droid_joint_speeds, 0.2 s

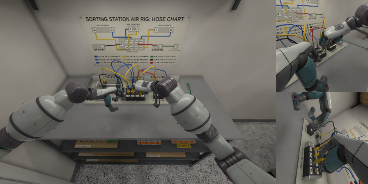R joints 34 27 -33 117 36 -62 -25, 653 -22 133, 50 1 -87, 39 89 24, 0, tips 21 46 153, 33 71 155, 8 58 151. L joints 32 54 -35 123 68 -52 30, 538 108 140, -14 -49 -86, -90 42 -9, 35, tips 23 -20 140, 23 -96 141, 9 -54 93. Torso joints 563. Base. Head 0 45. Camera 117 0 666, 71 0 -71, 0 -100 0

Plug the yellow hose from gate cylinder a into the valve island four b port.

[-0.06, -0.23, 0.10, 0.05, -0.53, -0.37, 0.64, 1.00, 0.000, 0.000, 0.000, 0.000, 0.000, 0.000, 0.000, 0.000, 0.000, 0.09, -0.05, -0.19, 0.21, -0.74, -0.41, 0.27, 0.70, 0.000, 0.000, 0.000, 0.000, 0.000, 0.000, 0.000, 0.000, 0.000, 0.000, 0.000, 0.000, 0.00, 0.00, 0.00]
